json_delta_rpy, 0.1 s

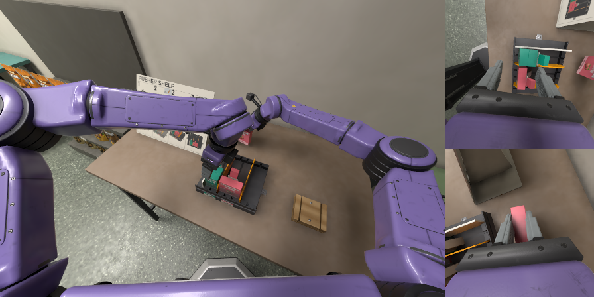R 676 -108 119, 37 50 -79, 81 -59 0, 27. L 405 17 214, 13 21 -97, 85 -52 1, 70. Base. Head -2 50. Camera 128 -4 623, 64 -2 -77, -3 -100 0

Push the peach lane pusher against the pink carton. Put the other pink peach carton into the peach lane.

{"right": {"position": {"x": -19.6, "y": 6.7, "z": 17.0}, "rotation": {"roll": -0.2, "pitch": 0.1, "yaw": 0.4}, "grip": 0.00}, "left": {"position": {"x": 4.9, "y": 26.6, "z": 11.0}, "rotation": {"roll": 2.4, "pitch": -1.9, "yaw": -4.8}}}
